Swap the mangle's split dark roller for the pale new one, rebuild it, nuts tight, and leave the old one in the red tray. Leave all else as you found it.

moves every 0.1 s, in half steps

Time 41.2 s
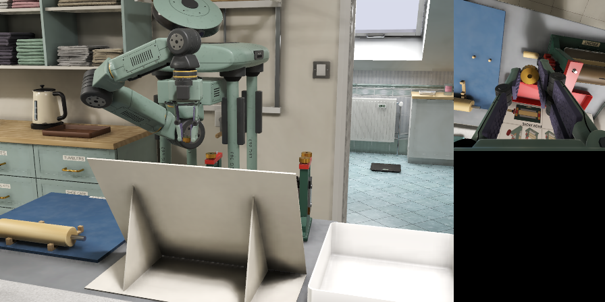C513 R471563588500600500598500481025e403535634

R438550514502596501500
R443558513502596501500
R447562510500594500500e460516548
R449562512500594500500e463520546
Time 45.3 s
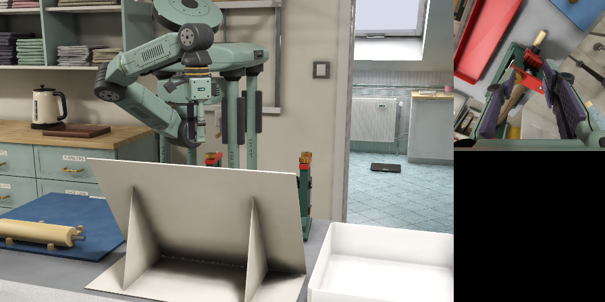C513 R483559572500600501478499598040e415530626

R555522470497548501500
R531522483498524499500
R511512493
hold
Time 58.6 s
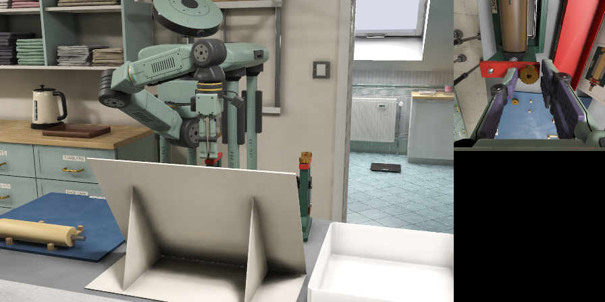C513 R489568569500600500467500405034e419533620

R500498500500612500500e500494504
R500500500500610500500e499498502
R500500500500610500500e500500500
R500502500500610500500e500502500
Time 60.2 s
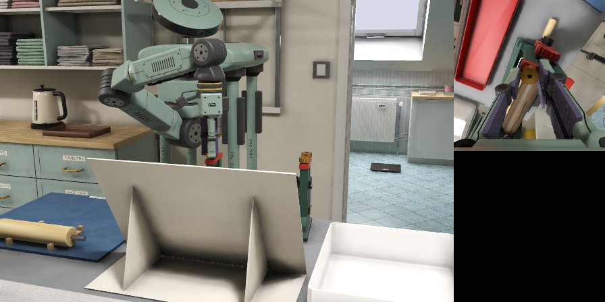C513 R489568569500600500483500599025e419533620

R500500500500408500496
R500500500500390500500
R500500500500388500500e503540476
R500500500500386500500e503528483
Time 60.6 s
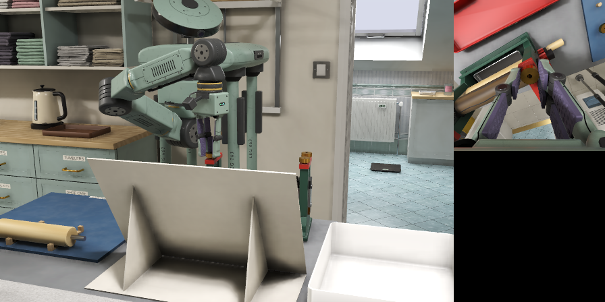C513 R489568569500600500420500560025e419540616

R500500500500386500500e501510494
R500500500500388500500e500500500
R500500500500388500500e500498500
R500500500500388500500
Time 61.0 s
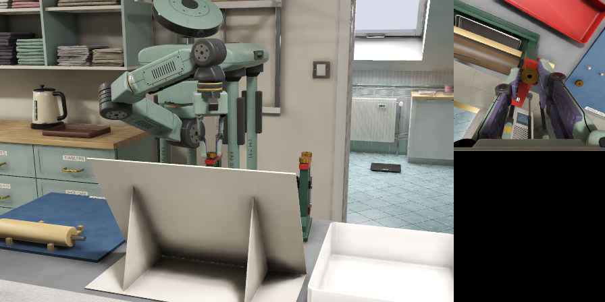C513 R489568569500600500401500488025e420542615

R498500499500386500500e500500500
R498500499500388500500
R498500499500390500500e498496503
R498500499500386500500
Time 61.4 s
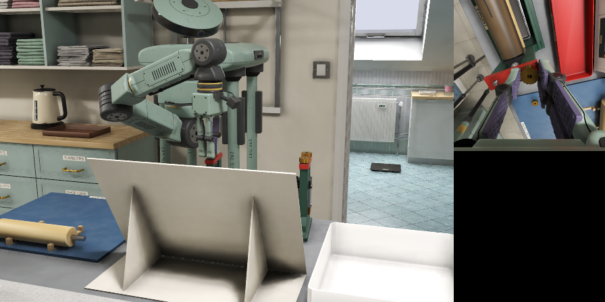C513 R489568569500600500445500417025e420542615

R500500500500388500500e498496503
R500500500500388500500e501494503
R500500500500388500500e498496503
R500500500500386500500e500502500
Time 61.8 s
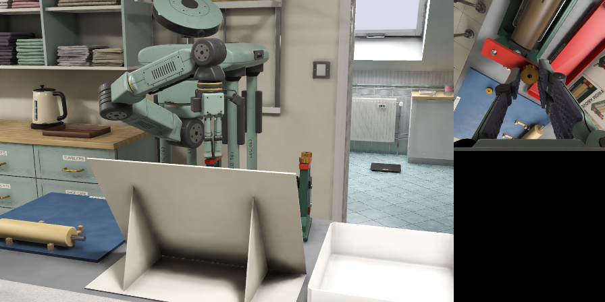C513 R489568569500600500539500408025e420542615

R500500500500388500500e499498502
R500500500500388500500e500502500
R500500500500388500500e499498502
R500500500500386500500e501502498
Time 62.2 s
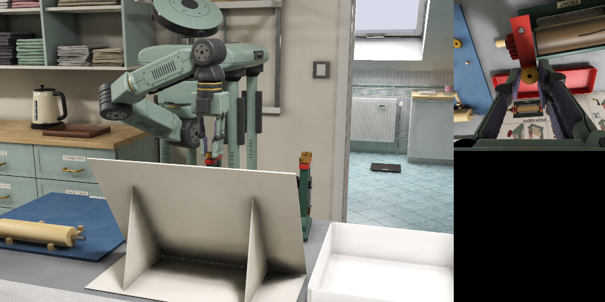C513 R489568569500600500595500469025e420542615

R500500500500388500500e499498502
R500500500500386500500
R500500500500394500500
R500500500500436500500
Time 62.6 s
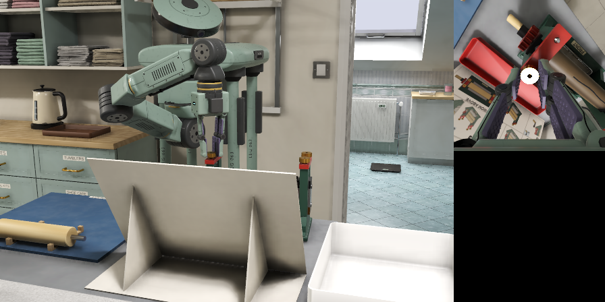C513 R489568569500600500587500550025e420544614

R500500500500478500500
R500500500500496500500
hold
R500500500500500500510
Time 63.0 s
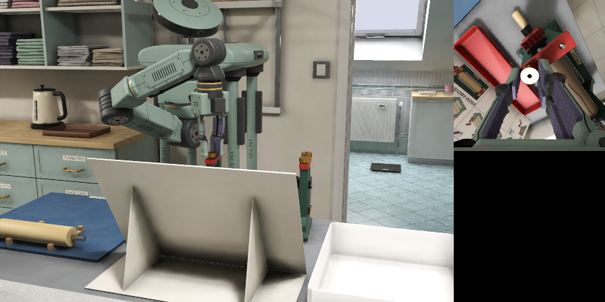C513 R489568569500600500581500558025e420545613

R500500500500500500509
hold
hold
R500500500500508500500
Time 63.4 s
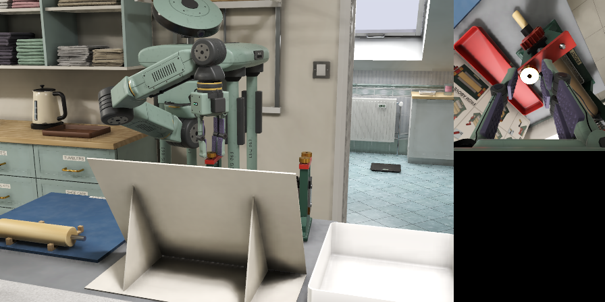C513 R489568569500600500581500558034e420545613

R500500500500548500500e498478511
R500500500500590500500
R502498501501610498500
R500500500501612498500
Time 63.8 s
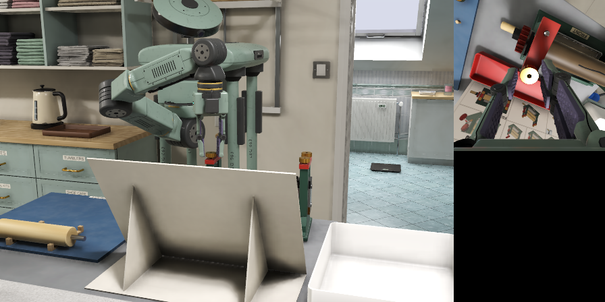C513 R489568569500600500600500504034e420540616

R498500499500610500500
R500500500500614500500
R502500501500612500500e500484512
R500500500500610500500e498496503
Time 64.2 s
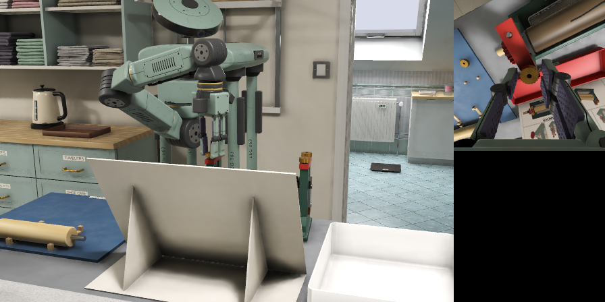C513 R489568569500600500568500427034e420534620

R500500500500612500500e497500501
R500500500500612500500e498496503
R500500500500612500500e498498503
R500500500500614500500e498504499
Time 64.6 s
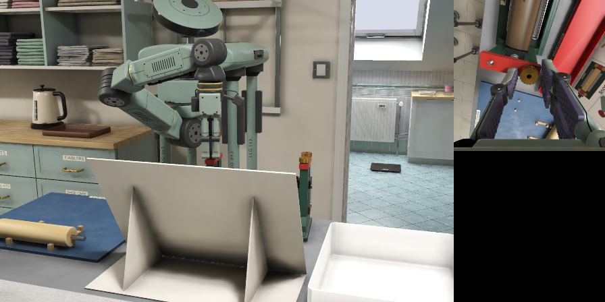C513 R489568569500600500500500400034e420533620

R500500500500614500500e499500502
R500500500500614500500e498504499
R500500500500614500500e499500502
R500500500500612500500e500502500
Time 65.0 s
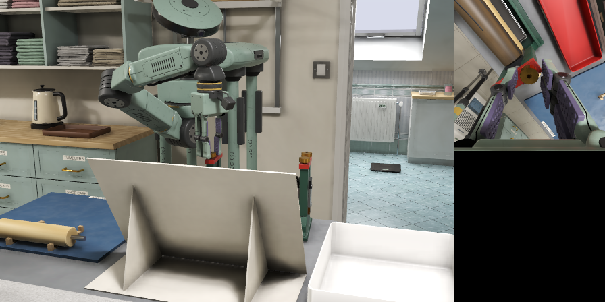C513 R489568569500600500417500444034e419533620

R500500500500614500500e500502500
R500500500500612500500e500500500
R500500500500614500500e499502497
R500500500500612500500e499498502
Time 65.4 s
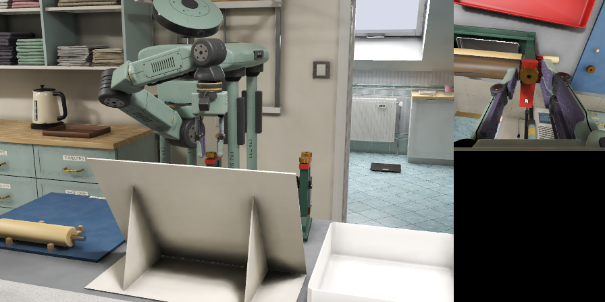C513 R489568569500600500404500526034e419534620

R500500500500612500500e501502498
R500500500500612500500e500502500
R500500500500612500500e500500500
R500500500500608500489
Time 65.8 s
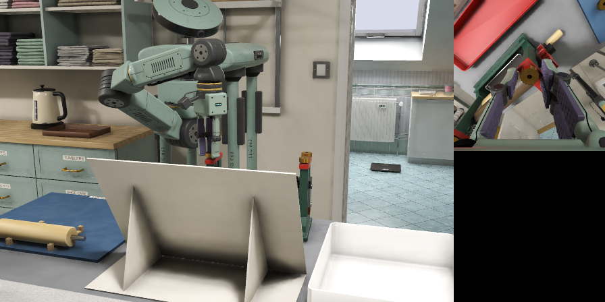C513 R489568569500600500458500591034e419534620

R500500500500564500500
hold
hold
R500500500500492500500
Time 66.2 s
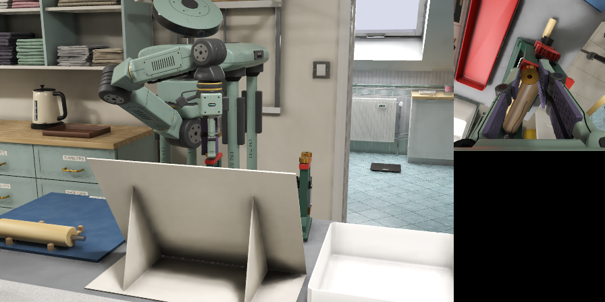C513 R489568569500600500485500599025e420531622

R500500500500452500500
R500500500500410500497e498536476
R500500500500390500500
R500500500500386500500
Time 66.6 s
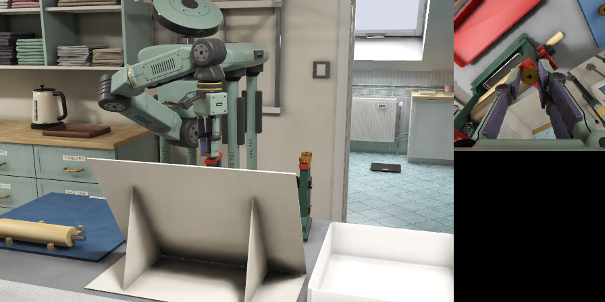C513 R489568569500600500434500576025e419537618

R500500500500386500500
R499500502500386500500e503520488
R499500502500384500500e501510494
R499500502500388500500e500500500
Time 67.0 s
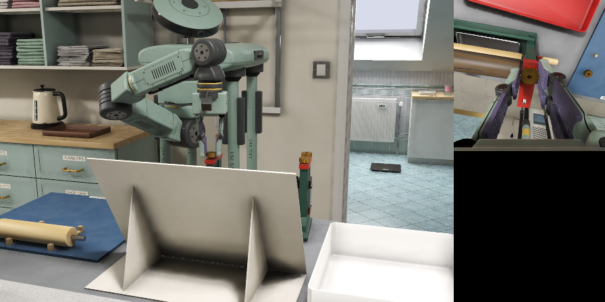C513 R489568569500600500400500498025e420542615

R500500500500388500500e500500500
R500500500500386500500e500498500
R498500499500390500500e500500500
R498500499500388500500e501496503
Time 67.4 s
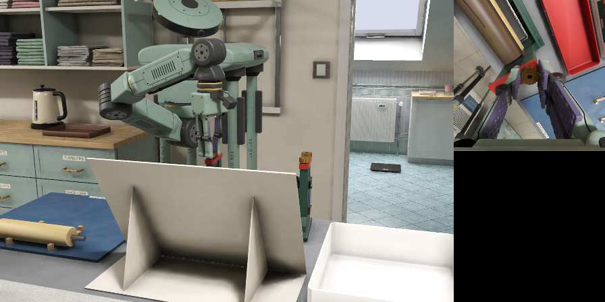C513 R489568569500600500437500423025e420542615

R498500499500388500500e500500500
R498500499500386500500e500498500
R498500499500386500500e500500500
R498500499500388500500e499498502
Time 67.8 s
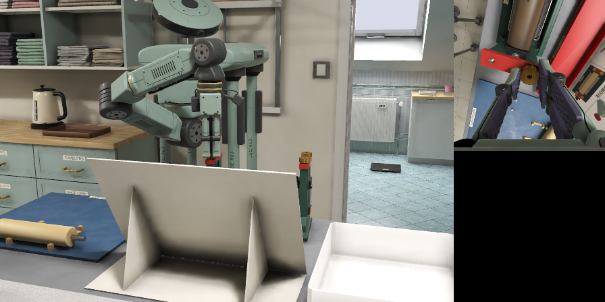C513 R489568569500600500517500401025e420542615

R498500499500386500500e500500500
R498500499498386499500e499506497
R501500498498388499500e500502500
R501500498500386500500e503498499
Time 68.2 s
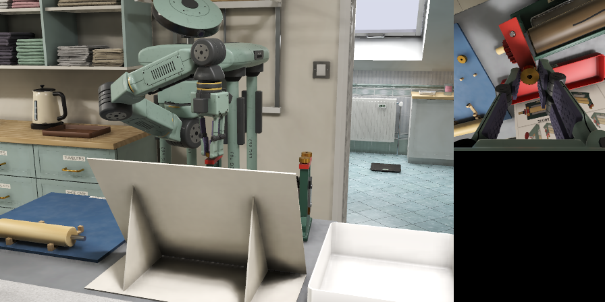C513 R489568569500600500580500440025e419542615

R501500498500388500500e500498500
R501500498500388500500e500502500
R500500500498388499500e499498502
R500500500498394499500
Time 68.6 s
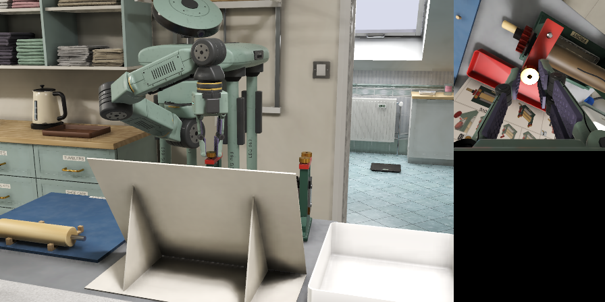C513 R489568569500600500595500532025e420542615

R500500500500434500500
R501500498500476500500
hold
hold
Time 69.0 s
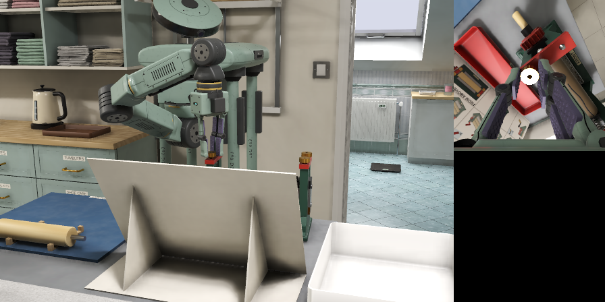C513 R489568569500600500581500559025e420544614

R500500500500502500509
hold
hold
hold
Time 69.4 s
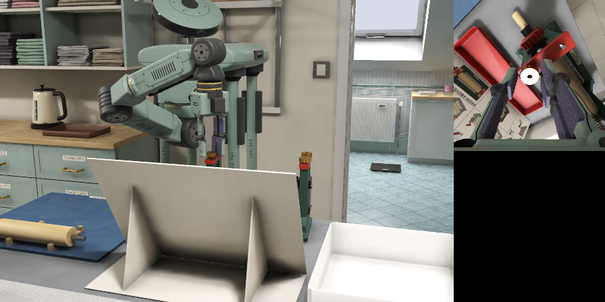C513 R489568569500600500582500558034e420544614

R500500500500508500500
R502500501500548500500
R500500500500590500500
R500500500500606500500
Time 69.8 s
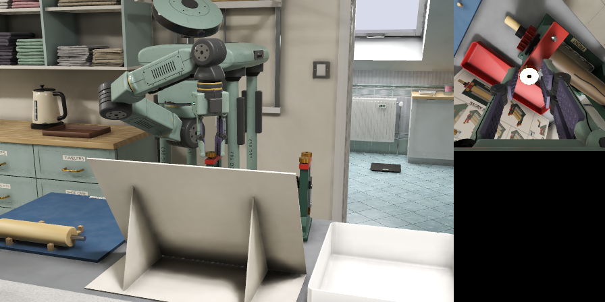C513 R489568569500600500597500526034e419541616

R500500500500612500500e499460525
R500500500500616500500
R500498500500612500500e501476514
R498498499500612500500e499490506
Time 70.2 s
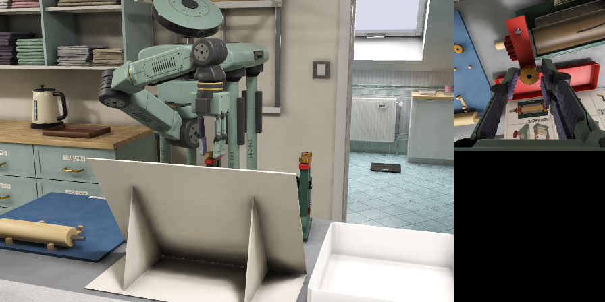C513 R489568569500600500582500443034e420533620

R500500500500612500500e498502499
R500500500500614500500e499500502
R500500500500614500500e497504501
R500500500500612500500e498504499
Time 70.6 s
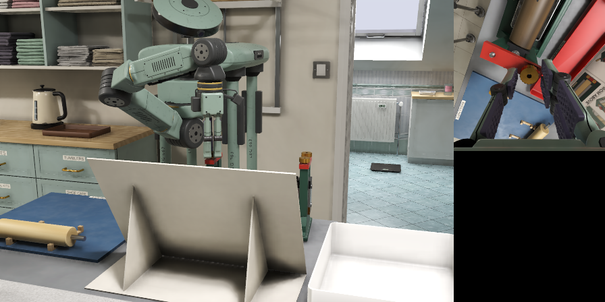C513 R489568569500600500510500401034e420533620

R500500500500612500500e499500502
R500500500500612500500e498502499
R500500500498614499500e499498502
R500500500500612500500e498502499
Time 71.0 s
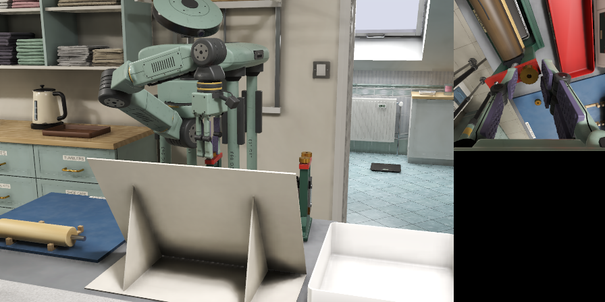C513 R489568569500600500432500427034e419533620

R500500500500614500500e500502500
R501500498500612500500e500500500
R500500500500610500500e501496503
R500500500500614500500e501496503
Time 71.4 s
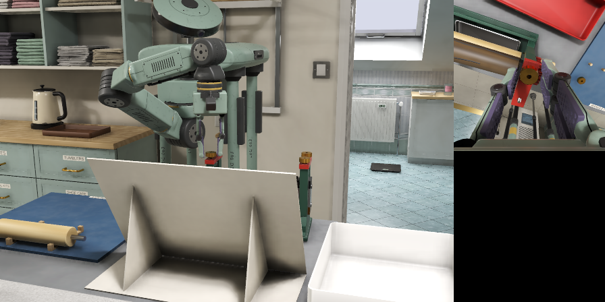C513 R489568569500600500400500505034e419533620

R500500500500614500500e500502500
R500500500500612500500e500498500
R500500500500612500500e499502497
R500500500500610500500e500500500
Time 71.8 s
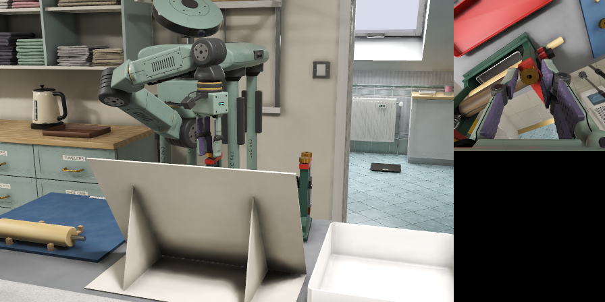C513 R489568569500600500431500572034e419533620

R500500500500606500489e499506497
R500500500500564500500
R500500500500522500500
hold
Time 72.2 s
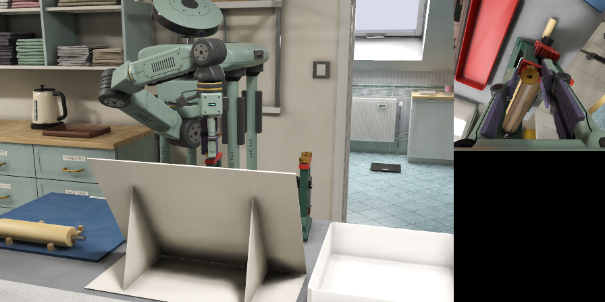C513 R489568569500600500485500599034e419533620

hold
hold
R500500500500492500500
R502500501500452500500
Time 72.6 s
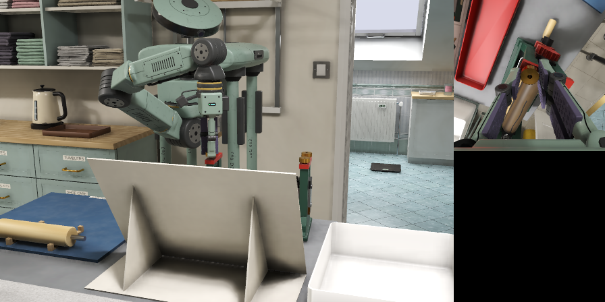C513 R489568569500600500483500598025e419534620

R502500501500410500496
R499500502500390500500e501540475
R499500502500388500500
R499500502502388501500e504522486
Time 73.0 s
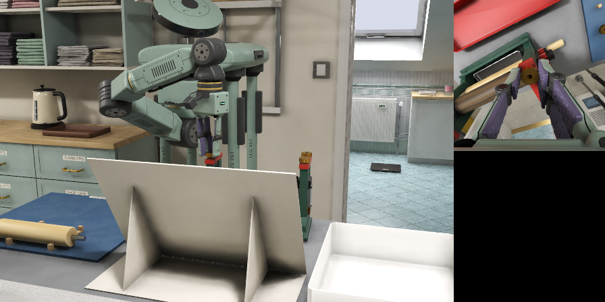C513 R489568569500600499419500559025e419541616

R499500502502388501500e503506495
R499500502500388500500e500500500
R499500502500388500500e500500500
R497500501500388500500e500500500
